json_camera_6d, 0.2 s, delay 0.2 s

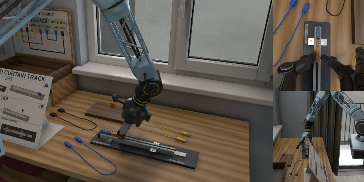R -52 171 1075, -36 73 58, 37 -46 81, 12, tips 0 -20 176, 30 107 171, 0 16 178, -30 95 176. Camera 666, 1 -91 -42
{"arm": {"position": [-0.052, 0.171, 1.075], "rotation": [-0.857, -0.504, 0.108, 0.370, -0.456, 0.809], "gripper": 0.012, "thumb": [0.000, -0.020, 0.176], "index": [0.030, 0.107, 0.171], "middle": [0.000, 0.016, 0.178], "ring": [-0.030, 0.095, 0.176]}}

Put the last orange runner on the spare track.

{"arm": {"position": [-0.062, 0.125, 1.104], "rotation": [-0.709, -0.600, 0.370, 0.659, -0.377, 0.651], "gripper": 0.027, "thumb": [0.000, -0.026, 0.176], "index": [0.030, 0.119, 0.162], "middle": [0.000, 0.025, 0.178], "ring": [-0.030, 0.120, 0.161]}}
